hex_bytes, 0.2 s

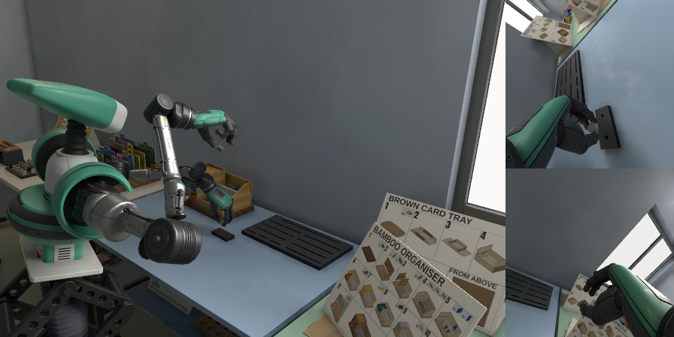R -72 350 1195, 43 87 26, 74 -50 45, 18, tips 15 30 124, 24 63 125, 7 63 125, -10 41 66, -21 39 59. L -109 783 1600, 2 98 22, -90 -8 44, 11, tips 15 -34 125, 24 -61 126, 6 -58 125, -10 -43 56, -22 -42 51. Base. Camera 1605, 0 33 94, 100 -1 0

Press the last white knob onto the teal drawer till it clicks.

800800800800800800CF08008008008008008008008008008008008008008008007AE8DC8116EF668979FFF8007F27F97FC8157F9800800800800800800800800800800800800
